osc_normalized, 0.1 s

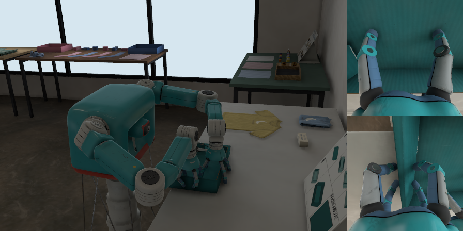R 378 -119 32, 1 7 -100, 73 69 5, 47, tips 0 -30 122, 30 0 122, 0 30 122, -27 0 121. L 456 5 11, -2 0 -100, -69 72 2, 126, tips 0 73 123, 73 0 123, 0 -73 123, -73 0 123. Base. Camera 689 -1295 781, -28 89 -35, 96 28 -4

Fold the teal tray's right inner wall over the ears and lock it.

[0.000, -0.006, -0.006, -0.042, 0.002, 0.003, 0.29, 0.000, 0.000, 0.000, 0.000, 0.000, 0.000, 0.000, 0.000, 0.000, 0.000, 0.000, 0.000, 0.000, 0.000, 0.000, 0.000, 0.000, 0.000, -0.87, 0.000, 0.000, 0.000, -0.006, 0.000, 0.000, 0.000, 0.000, 0.000, 0.000, 0.000, 0.000, 0.000, 0.000, 0.000]
